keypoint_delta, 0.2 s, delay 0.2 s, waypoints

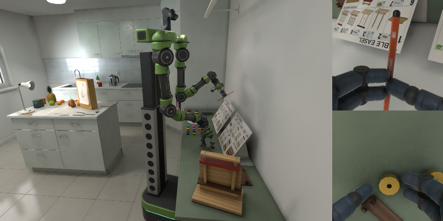R 329 791 1386, 1 100 0, -72 0 70, 38, tips 0 -28 145, 12 27 146, -12 27 147. L 527 425 1622, 38 69 -62, 42 47 78, 0, tips 0 7 128, 12 -7 130, -12 -7 130. Base. Camera 1618, -1 32 95, 100 3 0

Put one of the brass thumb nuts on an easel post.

R500508500501501497494500503t500500500i500500500m500500500 L499499499499501501499501501t500492498i500518482m500518482 B501500499
